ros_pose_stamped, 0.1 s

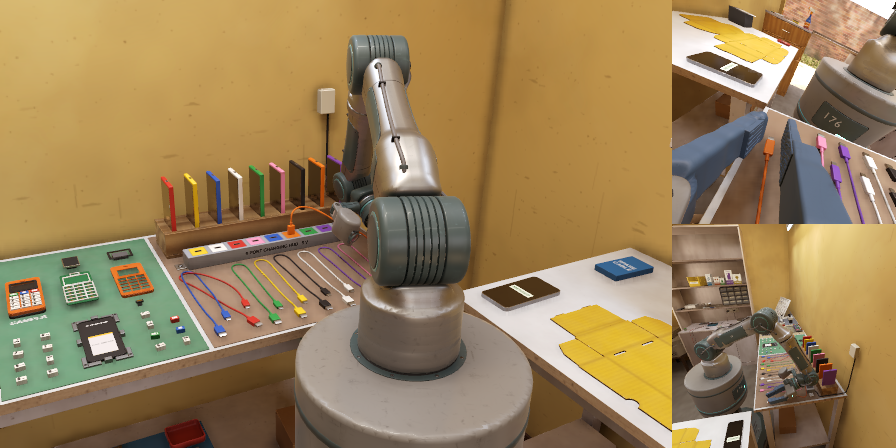R 410 -91 38, -85 -37 -37, -43 90 8, 22. Base. Camera -764 213 622, 91 -11 -39, -11 -99 3
pose: {position: {x: 0.4098, y: -0.0912, z: 0.0381}, orientation: {x: 0.208, y: -0.802, z: 0.090, w: 0.552}}
gripper: {position: 0.0220}
base: {forward: 0.0000, left: 0.0000, turn_left: 0.000}

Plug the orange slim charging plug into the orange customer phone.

pose: {position: {x: 0.4116, y: -0.0921, z: 0.0240}, orientation: {x: 0.222, y: -0.798, z: 0.103, w: 0.550}}
gripper: {position: 0.0195}
base: {forward: 0.0002, left: -0.0001, turn_left: 0.000}
